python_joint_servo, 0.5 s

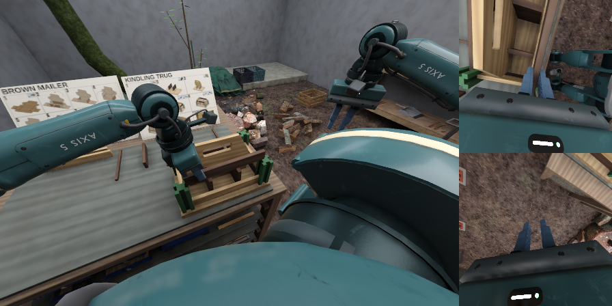R joints 85 125 -67 112 -79 107 -121, 164 -565 233, -1 1 -100, 94 35 -1, 20. L joints 93 -7 -86 87 -84 81 -16, 338 -175 169, -8 -22 -97, -94 33 0, 11. Torso joints 416. Base. Head -43 43. Camera 90 -56 489, 54 -49 -68, -68 -74 0
right.servo_j([1.489, 2.182, -1.172, 1.955, -1.387, 1.871, -2.113])
right.gripper.move(0.020)
left.servo_j([1.621, -0.122, -1.493, 1.514, -1.465, 1.414, -0.275])
left.gripper.move(0.011)
torso.move(0.416)
base.move(0.000, 0.000, 0.000)
head.move(-0.742, 0.750)

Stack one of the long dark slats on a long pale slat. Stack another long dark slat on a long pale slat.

right.servo_j([1.489, 2.182, -1.173, 1.954, -1.387, 1.871, -2.114])
left.servo_j([1.610, -0.126, -1.513, 1.510, -1.476, 1.411, -0.277])
left.gripper.move(0.000)
